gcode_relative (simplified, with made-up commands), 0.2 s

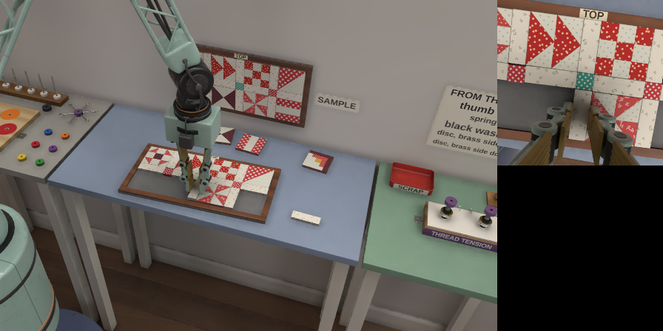R 398 -414 42, 0 0 -100, 6 -100 0, 24. Base. Camera -482 -810 972, 72 20 -67, 30 -95 3

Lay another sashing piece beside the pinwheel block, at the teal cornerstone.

G91 G1 X0.0 Y0.0 Z0.0 A0.0 B0.0 C0.2 S39.2
